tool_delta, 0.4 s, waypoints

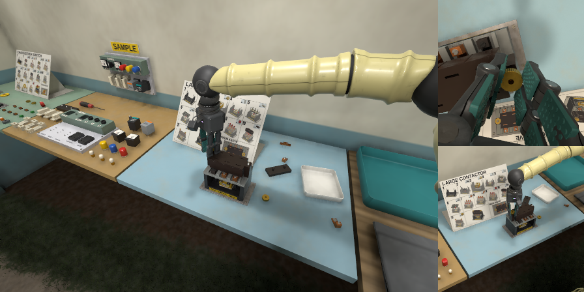R -29 416 536, 0 100 1, -55 0 84, 21. Base. Camera 579, 0 60 80, 100 0 0

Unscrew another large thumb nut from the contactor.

R501499499501500402495 B500500500
